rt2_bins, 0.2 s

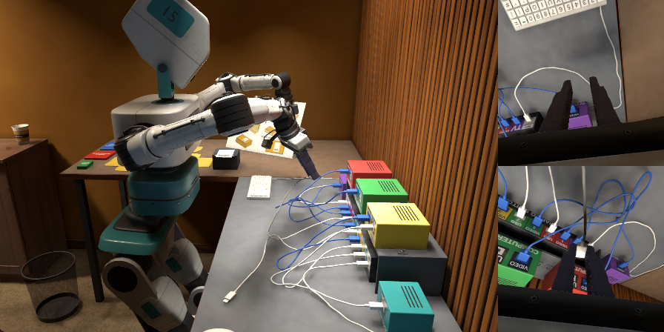R 530 13 184, 45 23 -86, -46 89 0, 16. L 468 340 188, 21 -2 -98, 9 100 0, 30. Base. Camera 453 -1187 634, -10 94 -33, 99 10 -2

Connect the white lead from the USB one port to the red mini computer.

0 151 151 130 129 128 80 255 128 128 128 128 128 128 196 128 128 128
